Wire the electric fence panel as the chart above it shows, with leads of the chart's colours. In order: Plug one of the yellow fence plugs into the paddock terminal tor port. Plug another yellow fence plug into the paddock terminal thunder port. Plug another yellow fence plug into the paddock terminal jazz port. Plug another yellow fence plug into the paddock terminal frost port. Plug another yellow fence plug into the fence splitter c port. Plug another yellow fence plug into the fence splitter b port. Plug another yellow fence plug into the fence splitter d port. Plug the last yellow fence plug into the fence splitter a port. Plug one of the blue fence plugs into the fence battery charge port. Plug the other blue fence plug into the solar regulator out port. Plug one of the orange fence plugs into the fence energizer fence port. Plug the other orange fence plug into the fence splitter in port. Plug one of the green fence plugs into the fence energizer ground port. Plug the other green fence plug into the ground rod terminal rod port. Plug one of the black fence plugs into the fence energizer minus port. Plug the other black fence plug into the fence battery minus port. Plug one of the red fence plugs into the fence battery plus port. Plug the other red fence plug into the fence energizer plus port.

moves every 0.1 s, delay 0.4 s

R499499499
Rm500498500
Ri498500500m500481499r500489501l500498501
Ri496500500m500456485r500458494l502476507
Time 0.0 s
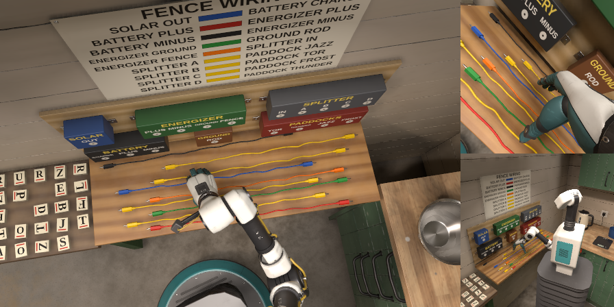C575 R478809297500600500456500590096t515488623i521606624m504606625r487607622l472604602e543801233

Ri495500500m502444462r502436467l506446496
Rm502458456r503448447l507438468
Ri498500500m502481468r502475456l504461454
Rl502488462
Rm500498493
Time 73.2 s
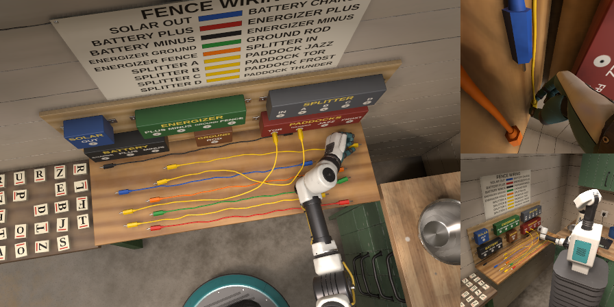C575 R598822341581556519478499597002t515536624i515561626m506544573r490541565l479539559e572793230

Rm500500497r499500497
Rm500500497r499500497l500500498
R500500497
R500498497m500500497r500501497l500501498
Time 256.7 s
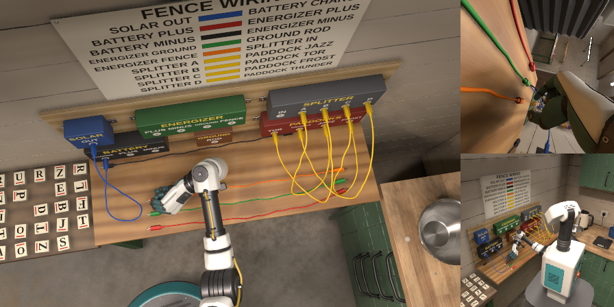C575 R446815294418554520475499403012t515527624i515566626m507543574r490540566l478539560e497785230

R498502509
R498500505500500499500
R499501498
R500505496
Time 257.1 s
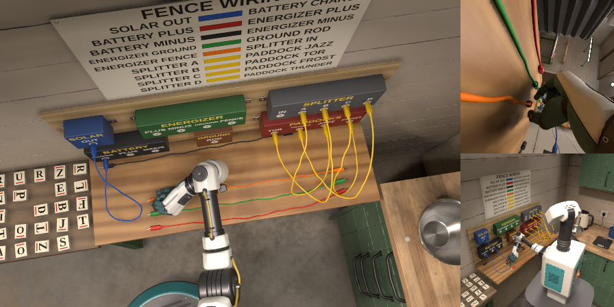C575 R445821295418554520475499403012t515527624i515566626m507543574r490540566l478539560e495784231

R500506497
R500504498
hold
Rt501504500i501494500
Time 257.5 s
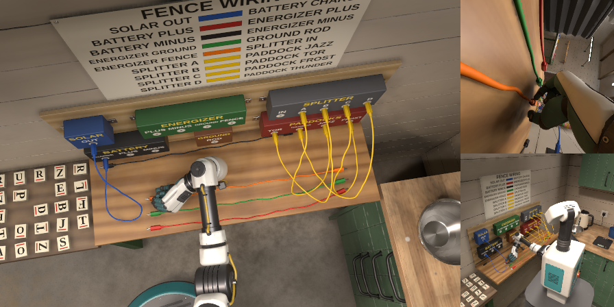C575 R445822296419554520475499403012t514527624i515566626m507543574r490540566l478539560e493783233

hold
Rt501505500i501494500
Rt501504500i501492499
Rt501504500i501491499
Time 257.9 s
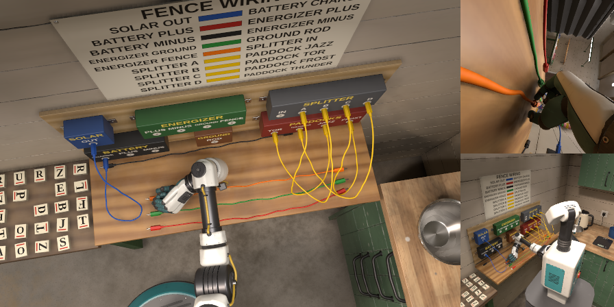C575 R445822296418554520475499403012t514528624i515566626m507543574r490540566l478539560e493783233

Rt501504500i502491499
Rt501504500i502490499
Rt501503499i502490497
Rt502511496i503483494m500500498r500500498l501500498
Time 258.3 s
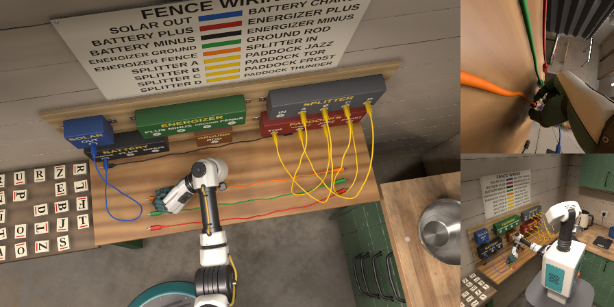C575 R445822295418554520476499403006t514532624i515563627m507543574r490540566l478539560e493783233

Rt502518493i504476490m500500497r500500497
Rt502518493i504475490l501500497
Rm500500497r500500497
Rm500500497r500500497l501500497
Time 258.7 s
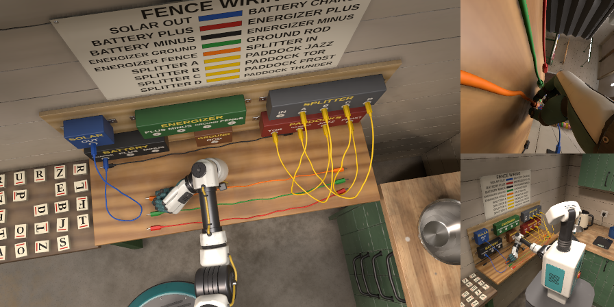C575 R445822295418554520476499403003t515534624i515562627m507543574r490540566l479539560e493783233

Rt502515495m500500497
Rm500500497r500500497l500500498
Rt501515495m500500497l500500498
R500502501
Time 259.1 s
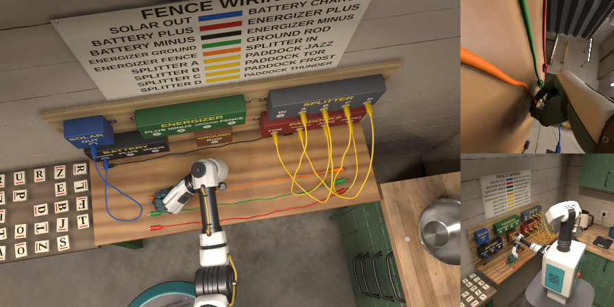C575 R445822295418554520476499403001t515537623i515561626m507543570r490540562l479539556e493783233

R500500501m500500497r500501497l500501498
R500497500
R499495500
R499494499t500514495i503480492m500501498r500501499l500501499
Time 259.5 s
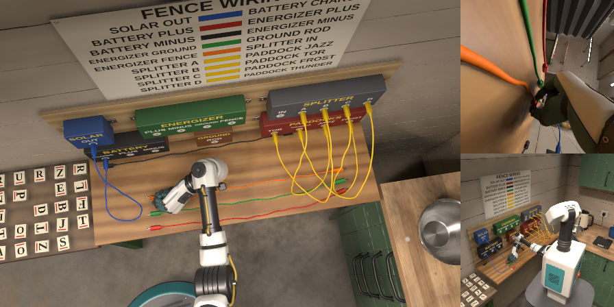C575 R445822295418554520476499403001t515537623i515561626m507544567r490540559l479539554e493783233

Rt499509497i502486495l500501499
Rt499507498i502489497m500501498r499501499
Rr499501499l500501499
Rr499502499
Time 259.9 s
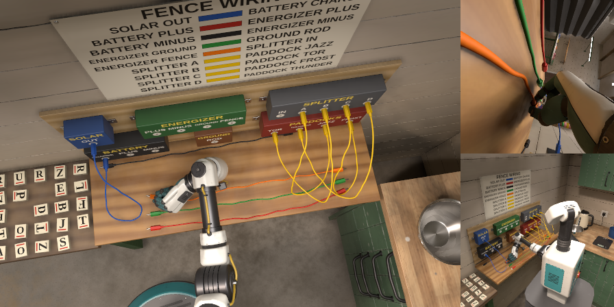C575 R445821296419555520475499403001t516535624i516559626m507544564r490541557l478541552e494783233

hold
hold
R502485499
R505471500500501500500
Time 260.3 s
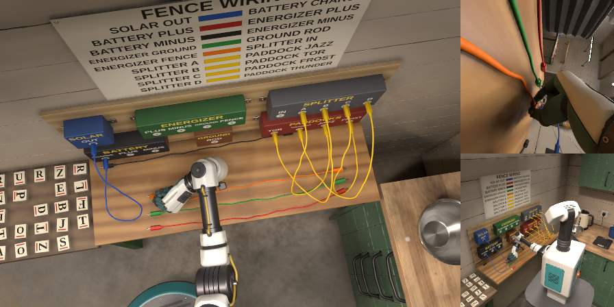C575 R445821296419555520475499403003t516534624i516559626m507545563r490542556l478542551e494783232

R507458501500505499500
R506451502501508499500t499510497i502489496
R505445504501510498500
R504445504500511498500t499512496i502487495
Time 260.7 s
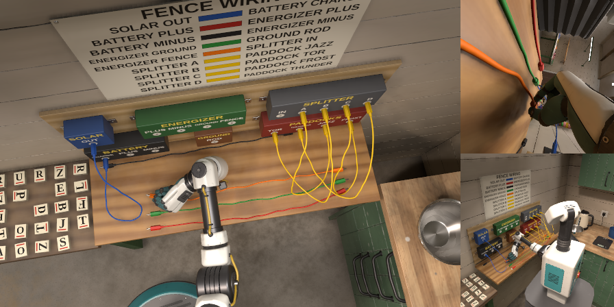C575 R446816296419555521475499403003t516534624i516558626m507545563r489543556l478542551e496783232

R502442505501512498500t499514495i502485494
R500442504501512499500t500516495i502483494
R496442503501512499500t500518494i503481493
R491443501501513499500t501520493i504480492
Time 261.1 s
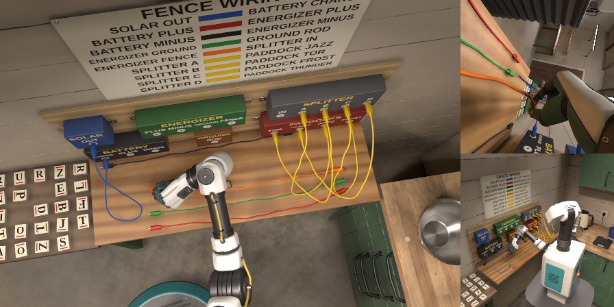C575 R449794299424557532461501408003t516534624i516558626m507545563r489543556l478542551e505782231

R485444500501513498500
R480445498502512498500
R476445497502512499500t501516494i498482492
R474447497502513499500t503509497i496489496
